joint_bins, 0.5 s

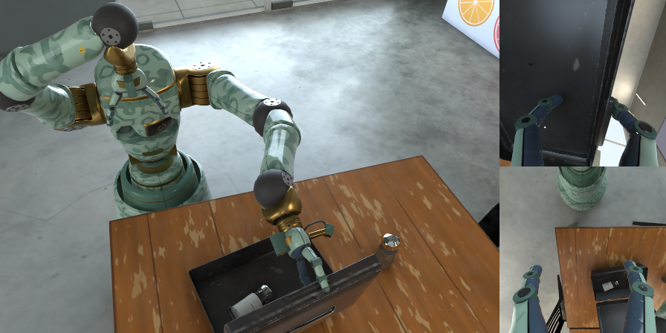R joints 152 15 -85 75 133 -115 -19, 358 -13 1036, 0 0 -100, 0 100 0, 83, tips 0 -50 96, 0 49 97. L joints 117 25 -88 51 -133 41 50, 734 180 948, 96 5 -28, 27 4 96, 47, tips 0 32 96, 0 -27 97. Torso joints 128. Camera 979 -5 1509, -66 22 -72, 32 95 0

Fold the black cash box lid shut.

129 127 128 127 128 127 128 255 128 128 128 128 128 128 151 167 122 217 152 190 148 117 128 124 128 128 129 128 127
